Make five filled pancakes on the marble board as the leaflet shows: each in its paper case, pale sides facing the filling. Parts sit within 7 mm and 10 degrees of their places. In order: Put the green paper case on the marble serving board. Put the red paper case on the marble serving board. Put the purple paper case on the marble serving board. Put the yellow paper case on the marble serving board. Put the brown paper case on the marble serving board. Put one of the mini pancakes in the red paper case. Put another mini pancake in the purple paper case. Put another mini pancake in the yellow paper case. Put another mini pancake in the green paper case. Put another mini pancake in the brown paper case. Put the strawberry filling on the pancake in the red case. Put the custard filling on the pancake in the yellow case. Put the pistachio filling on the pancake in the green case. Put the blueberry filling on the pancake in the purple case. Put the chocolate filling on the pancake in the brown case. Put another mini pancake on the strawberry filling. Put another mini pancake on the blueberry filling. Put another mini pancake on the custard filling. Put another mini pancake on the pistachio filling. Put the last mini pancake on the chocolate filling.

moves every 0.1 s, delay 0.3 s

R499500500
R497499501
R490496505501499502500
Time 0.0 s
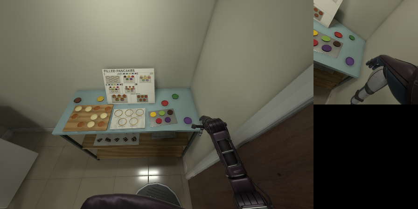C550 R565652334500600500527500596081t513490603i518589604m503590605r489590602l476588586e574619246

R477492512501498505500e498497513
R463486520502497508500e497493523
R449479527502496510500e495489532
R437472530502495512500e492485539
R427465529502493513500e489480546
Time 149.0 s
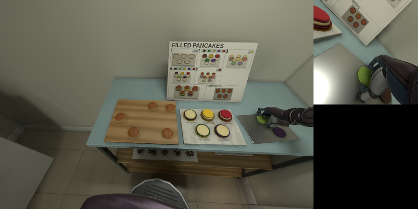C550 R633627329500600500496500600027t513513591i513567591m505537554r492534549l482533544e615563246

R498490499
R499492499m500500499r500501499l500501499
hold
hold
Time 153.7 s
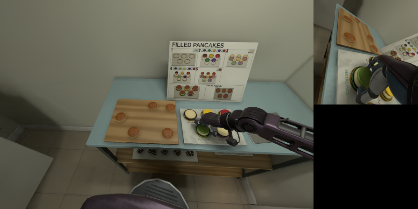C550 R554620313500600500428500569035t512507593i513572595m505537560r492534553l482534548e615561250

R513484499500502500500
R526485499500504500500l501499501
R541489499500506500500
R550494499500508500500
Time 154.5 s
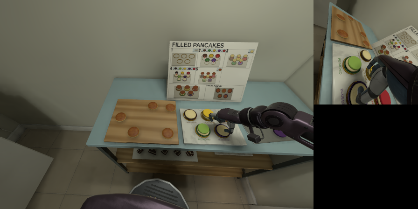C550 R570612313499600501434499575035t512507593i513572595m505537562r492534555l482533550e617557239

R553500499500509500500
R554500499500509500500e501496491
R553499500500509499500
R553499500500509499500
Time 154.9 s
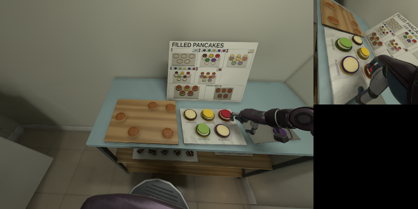C550 R592612313499600500444500583035t512507593i513572595m505537562r492534555l482533550e618556231

R553501499500509499500
R552503499500508499500
R551507500500508499500
R545512500500507499500
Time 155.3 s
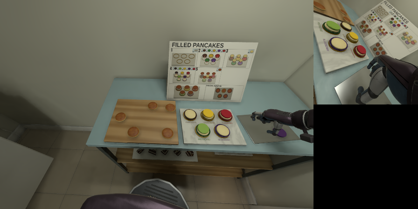C550 R615612313499600500455499589035t512507593i513572595m505537562r492534555l482533550e618556229

R535517500500506499500
R522517500500504499500
R512515500
R504511500500501499500
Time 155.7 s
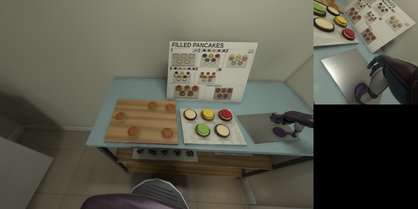C550 R636615313499600500465499594035t512507593i513572595m505537562r492534555l482533550e618558234

R501507500
hold
R499500500
hold
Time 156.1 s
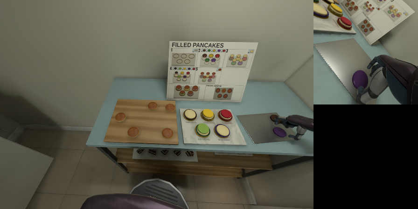C550 R643621313499600500468500595035t512507593i513572595m505537562r492534555l482533550e617561238

hold
R498503500t500502499i500499500
R499506499t500505499i500495500m500500499r500500499
R499509499t500502499i500498500m500500501r500500501
R499509500t500504499i500496499m500500499r500500499l500500499
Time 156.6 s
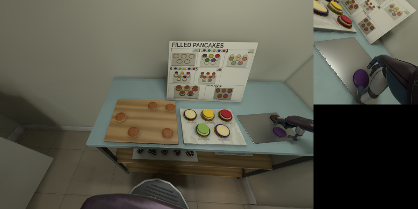C550 R643622313500600500469500595035t512507593i513572595m505537562r492534555l482533550e617562238

R499507500t501506499i501494499m500500497r500500497l500500498
R498504500t501505500i501495499m500500497r500500497
Rt501505499i501495499m500500497l501500498
Rt501505499i501494499m500500497r500500498l501501498
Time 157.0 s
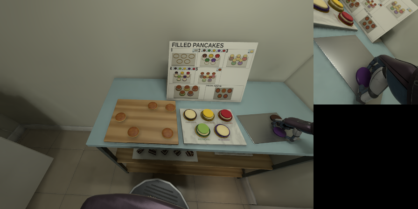C550 R643626313500600500469499595030t512510592i513569594m505537562r492534555l482533549e617563239

Ri500495499r500500498
Rt500504499i500496497m500500497r500500498l500500498
Rt500503500i500498498r500500498l500500498
Rt500505499i500496498r500501498
R499500500t501507499i501493498m500501499l500501499
Rm500501498r500501499l500501499
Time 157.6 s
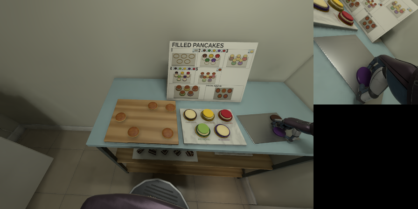C550 R643626313500600501469499595028t513512591i513568593m505537556r492534551l483534546e617564239

Rt500508499i501491498r500501498
Rl500501499
hold
R498498500
hold
R499496499
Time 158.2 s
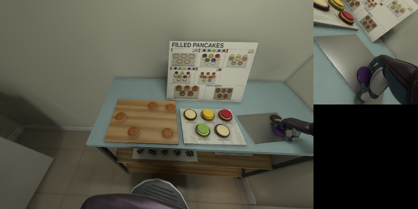C550 R643626313500600500469500595027t513513590i513568591m505538553r492535548l482535543e617564239

R499493499
R499490500
R499490500
R499492500e501493501
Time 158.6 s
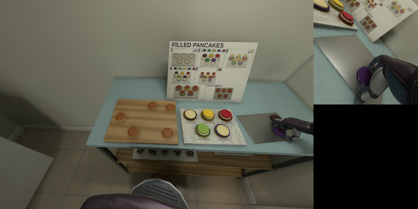C550 R643625313500600500469500595027t512513591i513567591m505538553r492535547l482535543e617563239

Re500495500
hold
hold
hold
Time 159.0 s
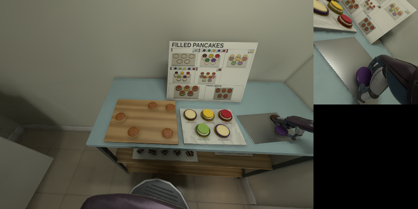C550 R643622313500600500469500595027t512513591i513567591m505538553r492535547l482535543e617561238

R495492499
R489486499
R477482500
R465484500500499500500
R454489500500498500500
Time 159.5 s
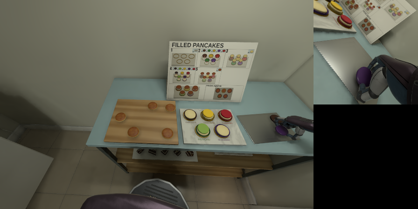C550 R642622313500600500469500595027t512513591i513567591m505538553r492535547l482535543e617560238

R446495499
R442498500500498501500t501508498i501493500r499501499
R442499500500498501500
R442500500500498501500
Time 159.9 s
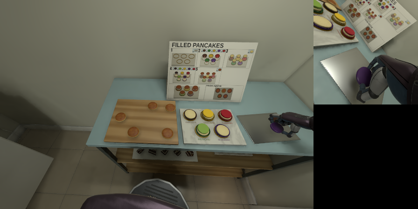C550 R630616313500600500468500595027t512513591i513567591m505538553r492535547l482535543e618557230

R442500500500498501500
R442499500e500499508
R443500500500498500500e500498512
R450501500
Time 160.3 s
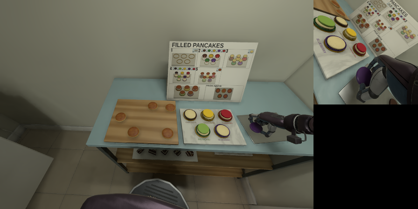C550 R607615312500600500465500594027t513513591i513568592m505538553r491536547l482535543e618556227

R459503500500499501500
R471505500
R481507500
R490508499
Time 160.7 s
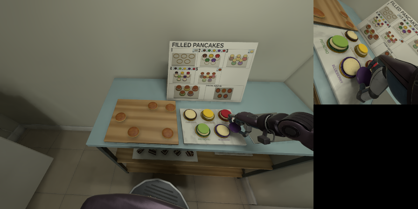C550 R584615312501600501463500593027t513513591i513568592m505538553r491536547l482535543e618556231

R496507499500499500500
R498506500
R499504500
hold
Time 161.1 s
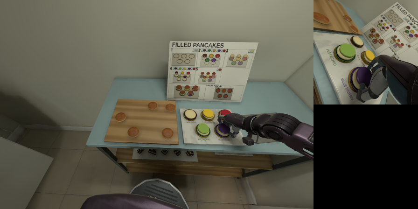C550 R576618312500600500463499593027t513513591i513568592m505538553r491536547l482535543e618558235

hold
hold
Rt500504499i500496499
Rt499500500i500499500
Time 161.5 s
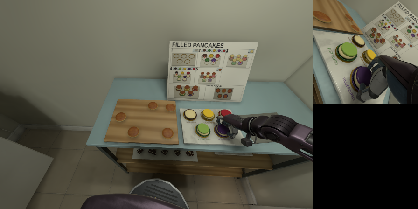C550 R576620312500600500462499592027t513514590i513568592m505538553r491536547l482535543e618558236

Rt499498500i500502500
Rt500495502i500504503
Rt500495503i500504503
hold
R499499500m500499503r500500501l500500501
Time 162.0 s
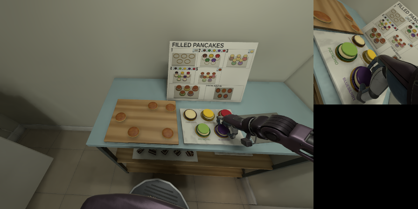C550 R576620312500600500462499592029t512512590i513570592m505538553r491536547l482535543e618558236

Rt500499501i500499500m500500505r500498505l500498504
Ri500499499m500500505r500499504l500499503
R499499500t501499500m500500505r501497504l501498504
R499498500m500499504r500499504l501499503
R499497500m500499503r500499504
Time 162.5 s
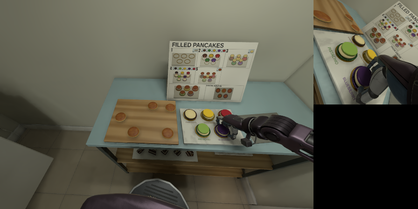C550 R576620312499600500462499592035t512508593i513573595m505537556r491535548l482535544e618558236

R499495500
R499492500m500500501l500500501
R505489501500502500500l500500501
R515489504500506500500
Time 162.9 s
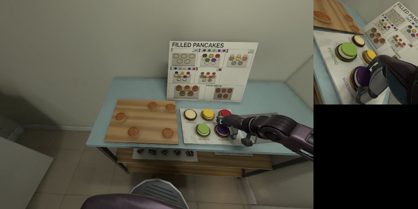C550 R576619312499600500462499592035t513507593i513572594m505537561r492533554l482533549e618558235

R528491507500511500500
R540495510500514500500
R547498511500516499500
R550499512500518499500
